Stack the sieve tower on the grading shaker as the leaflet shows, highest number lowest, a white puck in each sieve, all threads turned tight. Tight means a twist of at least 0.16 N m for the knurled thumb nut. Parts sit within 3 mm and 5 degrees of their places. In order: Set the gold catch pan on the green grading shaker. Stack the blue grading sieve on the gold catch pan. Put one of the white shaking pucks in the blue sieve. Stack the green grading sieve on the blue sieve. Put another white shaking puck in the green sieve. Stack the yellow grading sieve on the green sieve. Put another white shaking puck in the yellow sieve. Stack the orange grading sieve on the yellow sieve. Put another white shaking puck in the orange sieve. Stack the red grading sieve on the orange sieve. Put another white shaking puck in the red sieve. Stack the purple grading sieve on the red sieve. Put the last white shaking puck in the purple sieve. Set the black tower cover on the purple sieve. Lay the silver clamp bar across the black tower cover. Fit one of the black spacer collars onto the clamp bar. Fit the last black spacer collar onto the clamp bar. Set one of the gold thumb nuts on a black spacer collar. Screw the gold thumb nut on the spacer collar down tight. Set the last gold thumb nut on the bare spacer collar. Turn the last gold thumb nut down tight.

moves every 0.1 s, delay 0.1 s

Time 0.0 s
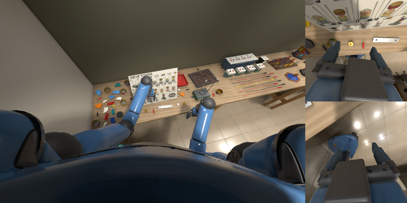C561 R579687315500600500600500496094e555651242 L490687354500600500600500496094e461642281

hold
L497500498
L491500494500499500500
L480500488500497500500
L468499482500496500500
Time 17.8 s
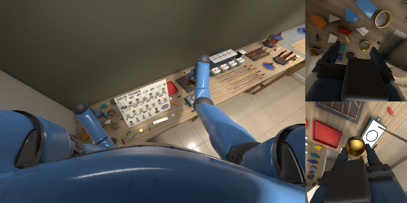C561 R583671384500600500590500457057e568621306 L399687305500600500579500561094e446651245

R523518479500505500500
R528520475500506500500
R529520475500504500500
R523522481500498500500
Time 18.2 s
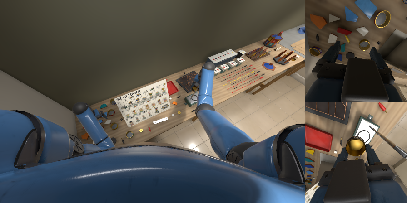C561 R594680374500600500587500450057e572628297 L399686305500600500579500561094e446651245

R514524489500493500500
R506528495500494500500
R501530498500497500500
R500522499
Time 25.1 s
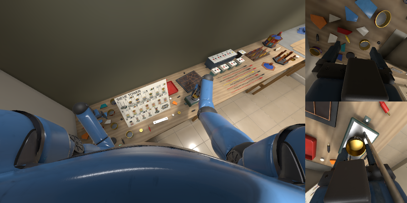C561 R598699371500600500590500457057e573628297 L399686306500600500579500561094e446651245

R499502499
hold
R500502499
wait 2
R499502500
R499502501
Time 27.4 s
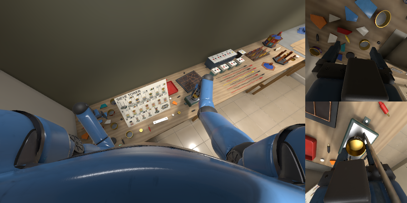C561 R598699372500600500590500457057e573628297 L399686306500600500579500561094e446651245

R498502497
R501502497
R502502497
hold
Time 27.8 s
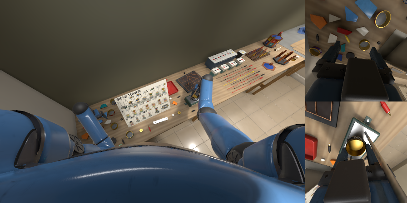C561 R598699372500600501590500457057e573628296 L399687306500600500579500561094e446651245

hold
R501501498
R501499497
R500498496499501500500
R500498497499502500500
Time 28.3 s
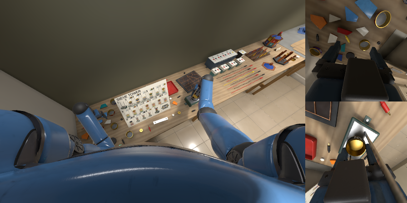C561 R598699371500600500590500457057e573629296 L399687305500600500579500561094e446651245

R499498496500503500500
R498498495500504500500
R498499495500504500500
hold
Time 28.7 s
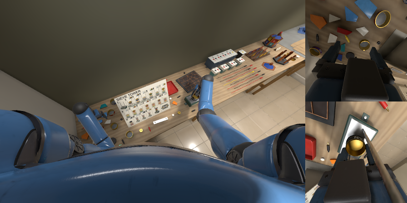C561 R598699369500600499588500453057e573630294 L399686305500600500579500561094e446651245

R500500499500501500500
hold
hold
hold
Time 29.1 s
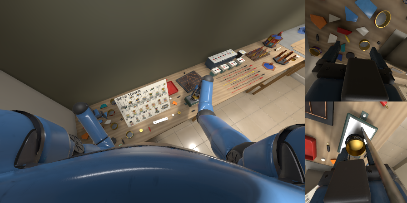C561 R598699368500600499587500451057e572631293 L399686305500600500579500561094e446651245

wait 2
R499501501
R499502502
R499502502
R500502501
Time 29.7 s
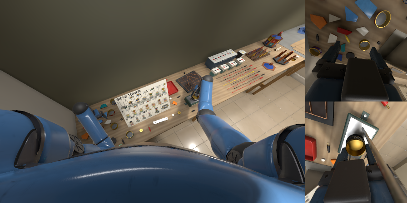C561 R597699369500600499587500451057e572630294 L399686305500600500579500561094e446651245

R500502500
R500502499
hold
hold
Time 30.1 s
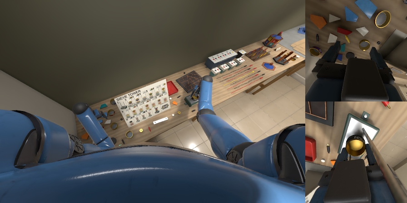C561 R597700369500600499587500451057e573630294 L399686306500600500579500561094e446651245

R500500500500500500511 L501501505500502500481
R500499500 L502504512500504500500
R500493500 L503508522500507500500
R500486500 L503511532500510500500
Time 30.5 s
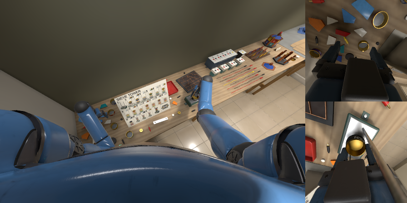C561 R597700369500600499587500451061e572630294 L400688309500600500582500557088e445651246

R502482497500503500500 L504514543500513500500
R506482493500507500500 L506517550500516500500
R515486483500516500500 L507518554501517500500
R522490473500524500500 L507517555501517500500
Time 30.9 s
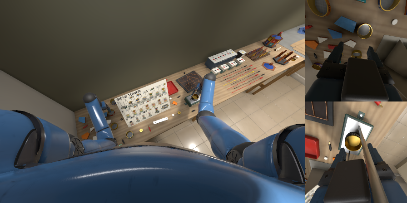C561 R601692365500600500580500440068e573633290 L403696332500600499593500536075e438648261

R521494466500523500500 L507517554501517500500
R512497464500516500500 L506517552501516500500
R494498467500500500500 L505514545501514500500
R476499471499486500500 L504511537501512500500
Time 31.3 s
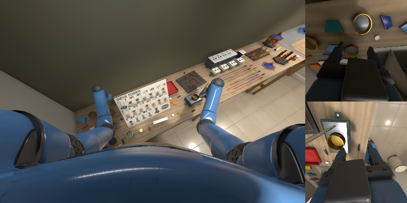C561 R605690351500600501566500425068e571640278 L405703354500600499599500512075e433642280

R466499468499482500500 L502508525501508500500
R463498461500484500500 L500505514501505500500
R462496454500486500500 L500502507
R463495449500488500500
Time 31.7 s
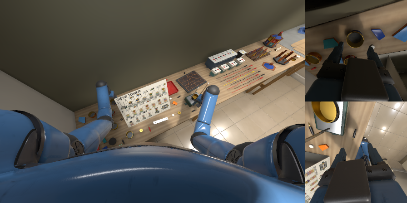C561 R590689334500600500582500443068e562648260 L406706362500600500600500503075e432638287

R468495451499491500500
R474495457499494500500 L500499500500500500500
R482496470499496501500
R489498483
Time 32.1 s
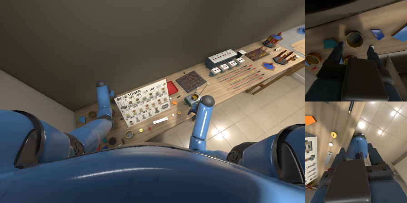C561 R578687316501600500588500452068e555651243 L406706363500600500600500503075e432638288

R495500493500499500500
R499500498500499500500
hold
R500500500
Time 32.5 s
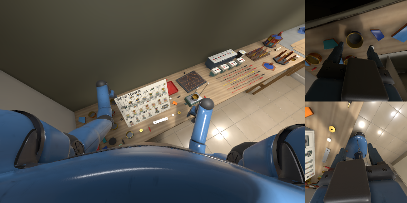C561 R577686313500600500589500454068e554651240 L406706362500600500600500503075e432638287

L500500499
hold
hold
R500500501
L500500499
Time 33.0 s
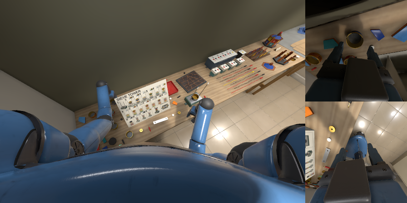C561 R577687314500600500589500453068e555651240 L406706362500600500600500503075e432638287

R500500500
hold
hold
L498503502
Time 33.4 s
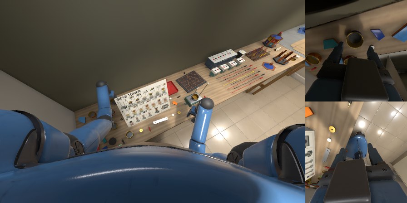C561 R577687314500600500589500453068e555651240 L406706362500600500600500503075e432639287

L497507505
L496514506
L497519504
L498518502
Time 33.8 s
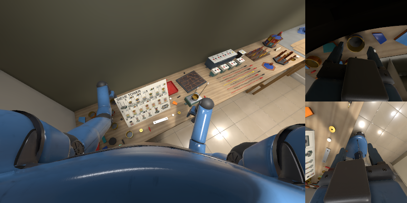C561 R577687314500600500589500453068e555651240 L404712364500600500600500503075e430636290

L499513501
L500509500
L500505500500500500460
L500502500500500500460
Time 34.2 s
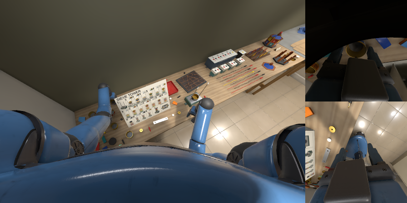C561 R577687314500600500589500453068e555651240 L404717364500600500600500503075e430635292

L500501500500500500460
L500500500500500500460
L500500500500500500490
L500500500500500500490
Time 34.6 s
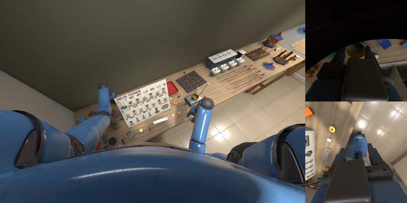C561 R577687314500600500589500453068e555651240 L404717365500600500600500503057e430635292

L500500500500500500490
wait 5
L501494499
L500487498
L499482492500498500500
L498479482500496500500
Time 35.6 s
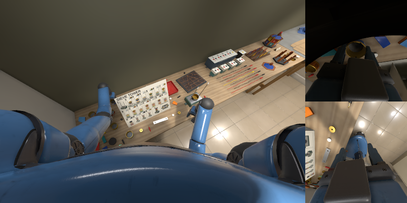C561 R577687314500600500589500453068e555651240 L404713364500600500600500504057e431637289

L496477467500493500500
L493477455500489500500
L492483447500487500500
L492490442500487500500
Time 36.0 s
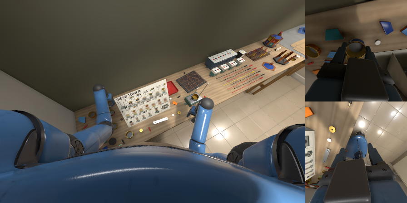C561 R577687314500600500589500453068e555651240 L402703348500600501599500517057e434645272

L492495440499487500500
L492497441499486500500
L491497441499486500500
L491497442500486500500
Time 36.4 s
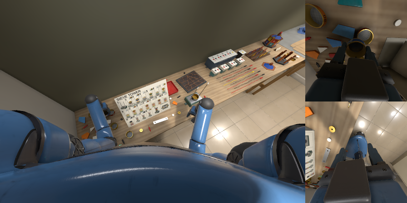C561 R577687314500600500589500453068e555651240 L399701323500600501593500536057e442650252

L493497448500488500500
L494497457499490500500
L496498471499493500500
L497499483499496500500
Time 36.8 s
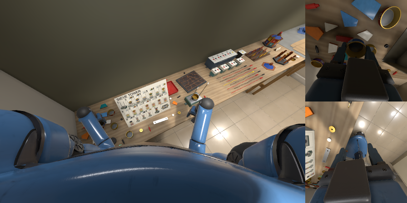C561 R577687314500600500589500453068e555651241 L396700303500600501586500550057e448651243

L498500493499498500500
L500500498500499500500
hold
hold
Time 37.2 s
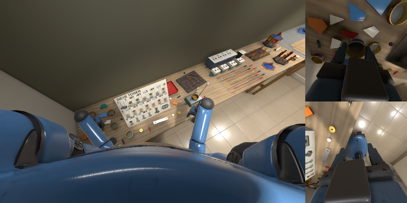C561 R577687314500600500589500453068e555650240 L395699299500600500584500554057e450650241

hold
B499495500
B498485500
L501499500 B497475500
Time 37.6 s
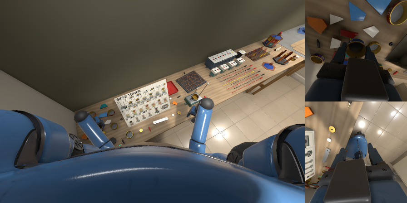C561 R577686314501600500589499453068e557650240 L396700299500600500584500554057e452650240

B495466500
B494459500
B493453501
B493451501
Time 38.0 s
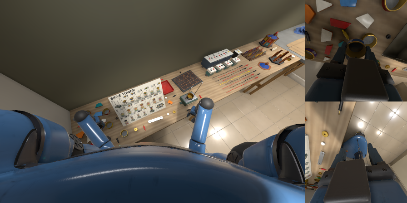C561 R577687314500600500589500453068e558650240 L395699299500600500584500554057e453650240

B493452500
B494454500
B495459501
B495465501
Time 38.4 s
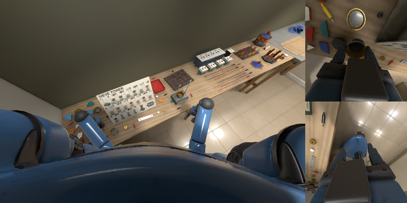C561 R576687314500600500589500453068e556651240 L395699299500600500584500554057e452650241

B496473500
B497482500
B499491500
B503493500
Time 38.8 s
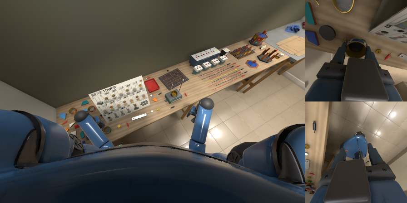C561 R576687314500600500589500453068e553651240 L395699299499600500584500554057e448650241

B509484500
B516470500
B522458501
B526451501
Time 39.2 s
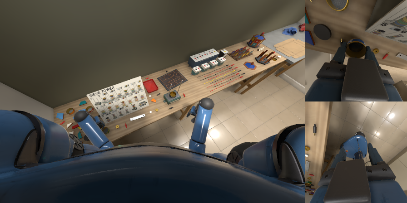C561 R579686314501600500589499454068e559651241 L397700299501600501584499554057e454650242

B527450500
B525453500
B520462501
B514474501
